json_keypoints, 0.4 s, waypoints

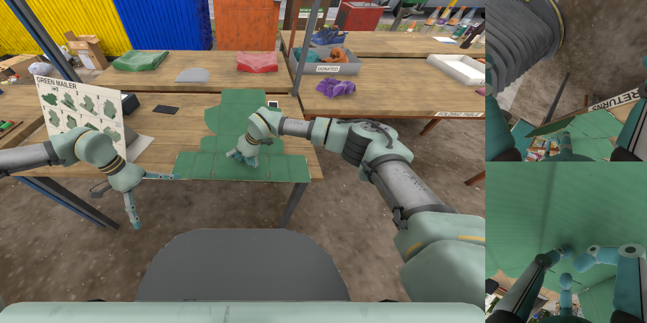R 586 10 817, 18 30 -94, -97 20 -12, 11, tips 0 3 145, 16 10 108, -17 9 108. L 387 310 848, -11 -31 -94, 37 87 -33, 142, tips 0 109 127, 93 -53 131, -92 -53 133. Base. Head 0 50. Camera 100 2 1380, 64 0 -77, 0 -100 0
{"right": {"points": [564.9, -25.5, 929.6, 601.6, 7.1, 819.0, 571.3, 13.5, 815.2], "thumb": [0.0, 2.8, 145.1], "index": [16.2, 9.9, 107.9], "middle": [-16.5, 9.4, 108.3]}, "left": {"points": [399.6, 347.2, 960.8, 417.2, 380.1, 820.9, 356.7, 239.4, 874.1], "thumb": [0.0, 109.1, 127.2], "index": [93.0, -53.4, 130.6], "middle": [-92.1, -53.3, 132.8]}, "base": [0.0, 0.0, 0.000], "head": [0.001, 0.872]}

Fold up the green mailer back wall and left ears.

{"right": {"points": [562.5, -25.5, 917.7, 600.1, 6.5, 807.0, 565.9, 13.6, 803.0], "thumb": [0.0, -7.9, 151.2], "index": [16.2, 9.9, 107.8], "middle": [-16.6, 9.4, 108.2]}, "left": {"points": [397.0, 356.3, 955.0, 416.1, 385.5, 814.5, 350.3, 248.4, 870.5], "index": [94.9, -54.5, 129.0], "middle": [-95.4, -55.0, 128.5]}}
